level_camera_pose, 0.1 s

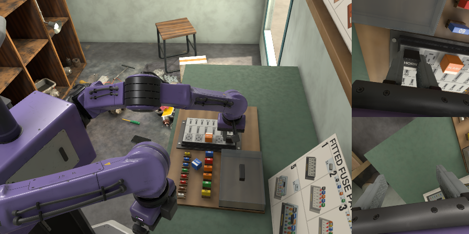R -81 612 299, 0 100 0, 48 0 88, 94. L 148 831 742, 3 98 18, -98 0 17, 27. Base. Camera 905, -5 69 72, 100 7 0
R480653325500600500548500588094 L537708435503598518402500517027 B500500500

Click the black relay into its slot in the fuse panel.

L537711435503598517402499517000
